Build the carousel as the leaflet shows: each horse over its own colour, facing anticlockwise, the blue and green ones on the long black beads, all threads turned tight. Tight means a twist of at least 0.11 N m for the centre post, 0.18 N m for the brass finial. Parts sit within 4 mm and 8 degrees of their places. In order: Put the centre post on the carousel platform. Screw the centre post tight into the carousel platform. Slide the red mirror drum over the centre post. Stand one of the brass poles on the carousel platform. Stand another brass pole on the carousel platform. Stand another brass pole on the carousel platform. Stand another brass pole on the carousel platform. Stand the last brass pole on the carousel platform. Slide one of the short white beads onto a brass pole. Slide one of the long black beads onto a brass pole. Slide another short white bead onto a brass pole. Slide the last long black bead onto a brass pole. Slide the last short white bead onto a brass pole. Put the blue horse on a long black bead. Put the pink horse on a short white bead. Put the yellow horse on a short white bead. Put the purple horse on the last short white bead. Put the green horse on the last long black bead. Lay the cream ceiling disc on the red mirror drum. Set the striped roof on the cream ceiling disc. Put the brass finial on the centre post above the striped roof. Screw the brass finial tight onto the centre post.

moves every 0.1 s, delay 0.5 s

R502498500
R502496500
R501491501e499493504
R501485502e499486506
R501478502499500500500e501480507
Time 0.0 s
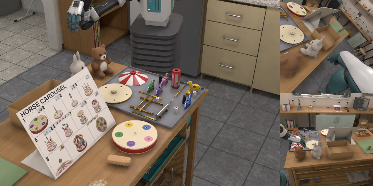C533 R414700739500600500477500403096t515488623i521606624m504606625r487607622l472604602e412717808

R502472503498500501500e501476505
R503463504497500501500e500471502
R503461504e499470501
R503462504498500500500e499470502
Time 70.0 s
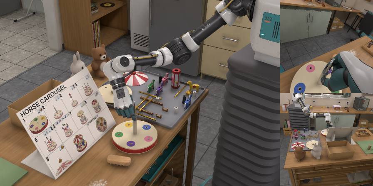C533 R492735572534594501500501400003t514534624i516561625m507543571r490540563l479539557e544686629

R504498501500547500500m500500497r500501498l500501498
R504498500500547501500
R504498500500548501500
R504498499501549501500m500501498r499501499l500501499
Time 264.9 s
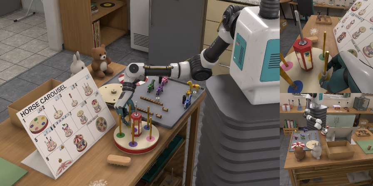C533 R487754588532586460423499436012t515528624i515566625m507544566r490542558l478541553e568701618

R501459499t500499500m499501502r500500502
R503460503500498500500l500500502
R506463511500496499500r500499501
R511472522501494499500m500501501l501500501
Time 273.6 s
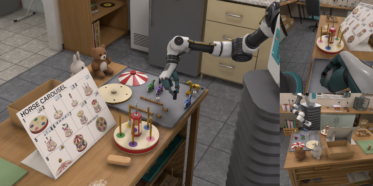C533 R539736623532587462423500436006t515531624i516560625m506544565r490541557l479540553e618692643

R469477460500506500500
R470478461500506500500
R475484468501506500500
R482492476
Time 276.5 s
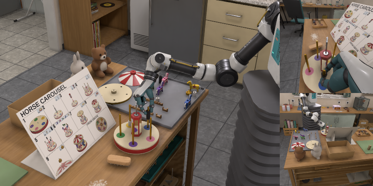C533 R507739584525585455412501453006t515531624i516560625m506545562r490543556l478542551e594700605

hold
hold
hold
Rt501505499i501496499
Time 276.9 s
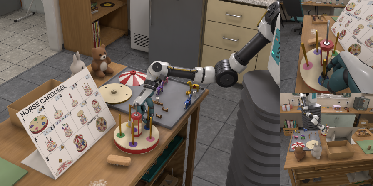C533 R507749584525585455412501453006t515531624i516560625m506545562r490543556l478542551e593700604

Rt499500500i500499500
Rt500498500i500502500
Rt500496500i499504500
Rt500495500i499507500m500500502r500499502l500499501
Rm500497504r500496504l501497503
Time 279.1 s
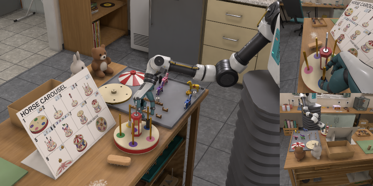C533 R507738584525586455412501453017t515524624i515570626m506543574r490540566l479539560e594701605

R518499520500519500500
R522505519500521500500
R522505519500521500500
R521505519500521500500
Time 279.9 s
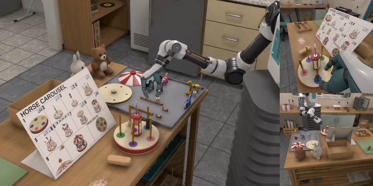C533 R513722595510586450402501482017t515524624i515570626m506543574r490540566l479539560e606704615

R520506518501521499500
R520506518501521500500
R520506518500521500500
R520506518500521500500
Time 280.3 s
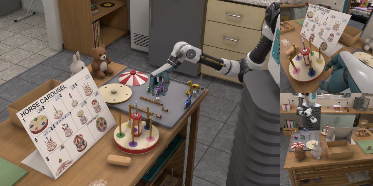C533 R521725603496586449401501510017t515524624i515570626m506543574r490540566l479539560e622707621

R520506518500521500500
R520506518501521500500
R520506518501521499500
R519506517500521500500
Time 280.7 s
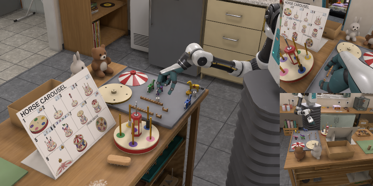C533 R528728611482586453408501539017t515524624i515570626m506543574r490540566l479539560e637707622

R519506517500521500500
R519506518501522500500
R519506518501522499500
R519507518500521499500
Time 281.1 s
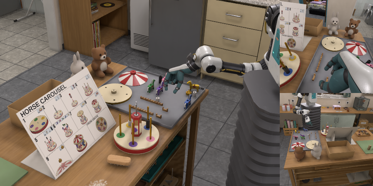C533 R536730620469586460423501563017t515524624i515570626m506543574r490540566l479539560e648706621

R518506518500521500500
R518506518501521500500
R519506517501522500500
R519506517500521499500
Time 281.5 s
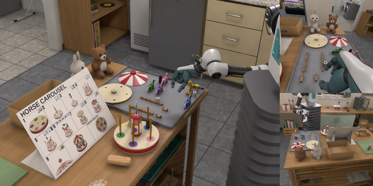C533 R544733628459586471444501583017t515524624i515570626m506543574r490540566l479539560e656706618

R518506517500521499500
R517506517501521500500
R517506517501521500500
R518506518500521500500
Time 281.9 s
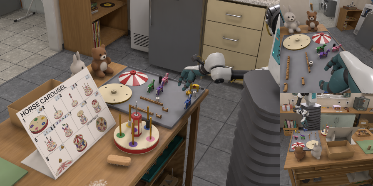C533 R551736636452586484471501596017t515524624i515570626m506543574r490540566l479539560e661706615

R517505518500521499500
R518506518501522499500
R517507517501522499500
R516511516501520500500
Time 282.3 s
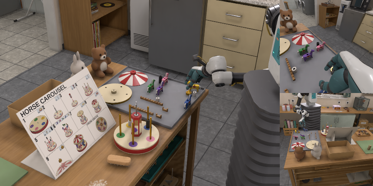C533 R558738643450586499499501600017t515524624i515570626m506543574r490540566l479539560e662706613

R514516515500518500500
R509522510500512500500
R504524504
R501517499500501499500
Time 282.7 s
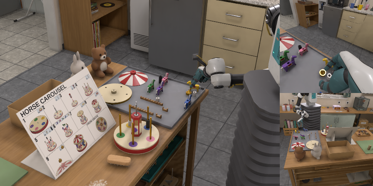C533 R566741652452587514528501596017t515524624i515570626m506543574r490540566l479539560e662706614

R499506498
hold
hold
hold
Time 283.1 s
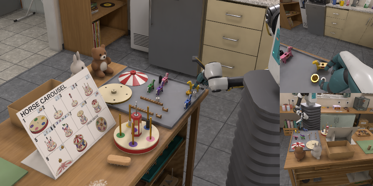C533 R571749657456587523548501588017t515524624i515570626m506543574r490540566l479539560e660706615

hold
hold
R498499500
hold
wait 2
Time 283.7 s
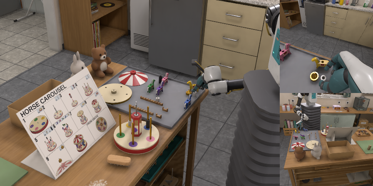C533 R571752657456587523548500588017t515524624i515570626m506543574r490540566l479539560e659707613

R499506499
R499514499
R500517499
R500514499
R500510499501500501500
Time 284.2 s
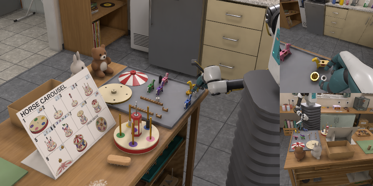C533 R571752658456587523548500588017t515524624i515570626m506543574r490540566l479539560e659707613

R499506499
R499503499
R499500499
hold
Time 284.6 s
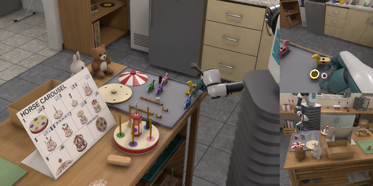C533 R571757658456587524548500588017t515524624i515570626m506543574r490540566l479539560e658707612

hold
Rt500506500i500493500
hold
Rt500506500i500493500
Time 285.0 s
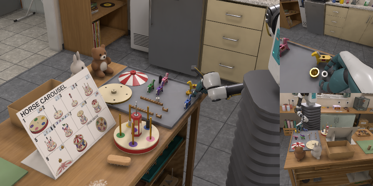C533 R571760658456586524548500588017t515524624i515570626m506543574r490540566l479539560e658708611

Rt500505500i500493500
Ri501493500
Rt500501500i500496499
Rt501505498i501493497r500500499l500500499
Rt501510497i501491497m500500497r500500497l500500497
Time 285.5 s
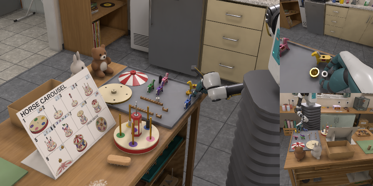C533 R571760658456586524548500588009t515529625i515564626m506543574r490540566l479539560e658708611

R499496499
R499490499t501511497m500500497r500500497l501500497
R499483499i501491497m500500497r500500497l501501498
R500479499m500500497r500500497l501501498
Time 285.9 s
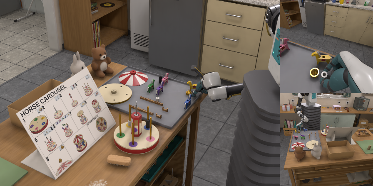C533 R571760658456586524548500588007t515530625i515560626m506543574r490540566l479539560e658708611

R495473499499497499500t501509498i502490497m500500497r500500497l500500498
R487466497500492499500
R478460496500486500500m500500497r500501497l500500498
R473457495500483500500
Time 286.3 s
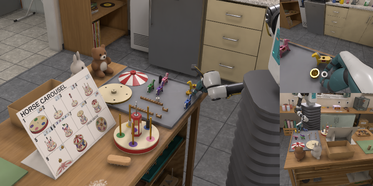C533 R571758658455586524548500588005t515532624i515560626m507543571r490540563l479539556e658708611

R471455495500482500500
R471456494500482500500i501491497m500500497r499501498l500501498
R472457494500481500500
R473459494500482500500
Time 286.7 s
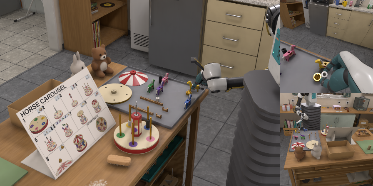C533 R568747657454587521542500591005t515531624i516559626m507544567r490540559l479540554e659706615

R477465495500485500500m500501499r500502499l500501499
R483473496500489500500
R490484497500494500500
R495492498
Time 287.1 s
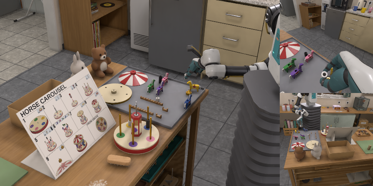C533 R557730655451587509518501598005t515531624i516559626m507544564r490541557l479541552e655704623

hold
hold
hold
hold
